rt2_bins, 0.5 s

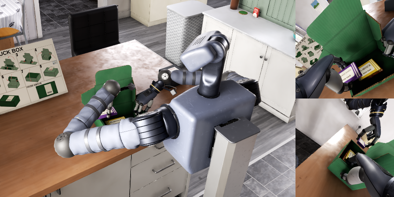R 503 -34 989, 3 15 -99, -5 99 15, 6, tips 16 41 124, 23 62 125, 6 61 123, -10 43 56, -22 42 51. L 525 157 1065, 0 0 -100, -100 10 0, 46, tips 15 -14 125, 24 -75 125, 6 -75 125, -10 -43 56, -22 -41 51. Base. Camera -736 804 2129, 67 -47 -57, -54 -84 6

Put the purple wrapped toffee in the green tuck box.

0 128 128 128 128 128 128 255 128 128 128 128 128 128 128 128 128 128 128 128 128 128 128 131 84 92 127 128 128 174 128 128 128 128 128 128 128 128 128 128 128 128 128 128 128 128 128 128
